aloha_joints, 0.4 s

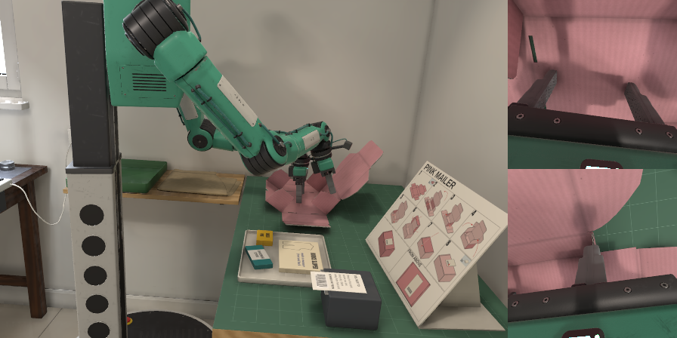R joints 40 -4 -59 65 13 -82 65, 637 76 97, 35 -6 -94, -18 -98 0, 0. L joints 17 13 -18 80 17 -89 -5, 574 242 15, 6 -2 -100, -34 -94 0, 96. Torso joints 795. Base. Camera 134 -1263 577, 16 94 -29, 99 -15 5
[0.289, 0.227, -0.307, 1.401, 0.302, -1.549, -0.094, 0.87, 0.706, -0.074, -1.029, 1.135, 0.227, -1.439, 1.133, 0.00, 0.795, 0.000, 0.000, 0.000]

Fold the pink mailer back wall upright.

[0.283, 0.225, -0.310, 1.380, 0.297, -1.524, -0.097, 0.88, 0.648, -0.055, -1.070, 1.234, 0.209, -1.492, 1.193, 0.00, 0.793, 0.000, 0.000, 0.000]
